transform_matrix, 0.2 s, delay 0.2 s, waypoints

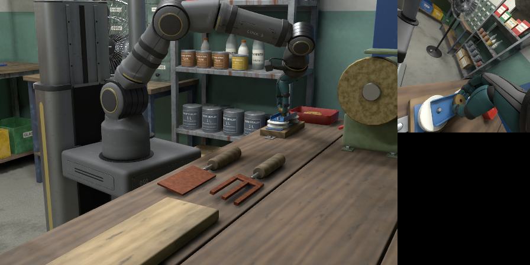R 376 291 66, 1 0 -100, -69 72 -1, 21, tips 13 22 104, 18 55 105, 3 56 105. Base. Camera 1025 -797 312, -64 73 -25, 75 66 0
matrix: -0.720 -0.693 0.010 0.376 -0.693 0.720 -0.004 0.291 -0.004 -0.009 -1.000 0.066; gripper: 0.021; thumb: 0.013 0.022 0.104; index: 0.018 0.055 0.105; middle: 0.003 0.056 0.105
base: 0.000 0.000 0.000

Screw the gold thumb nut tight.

matrix: -0.982 -0.188 0.002 0.374 -0.188 0.982 0.000 0.291 -0.002 -0.001 -1.000 0.067; gripper: 0.006; thumb: 0.014 0.037 0.100; index: 0.017 0.046 0.102; middle: 0.004 0.050 0.104
base: 0.000 0.001 0.000
